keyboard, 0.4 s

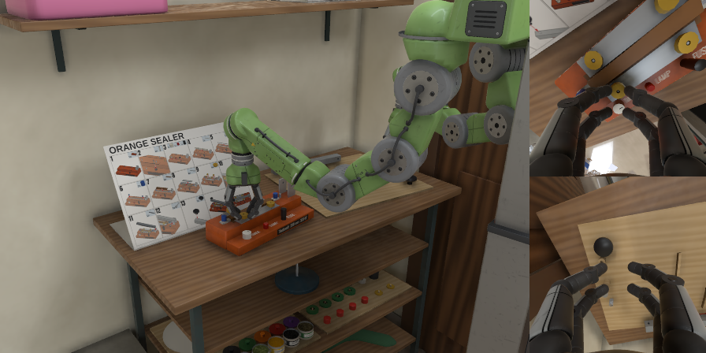R 467 581 1646, 0 100 0, -93 0 -36, 28, tips 18 -22 146, 18 22 146, -18 22 147, -18 -22 147. L -64 625 1251, 0 100 0, 99 0 13, 16, tips 19 16 147, 18 -16 147, -18 -15 147, -18 15 146. Base. Camera 716, 0 38 92, 100 1 0

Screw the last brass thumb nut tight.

L> a3 f6 e13 x5 thumb 0 -2 0 index 0 2 1 middle 0 1 0 ring 0 -1 1
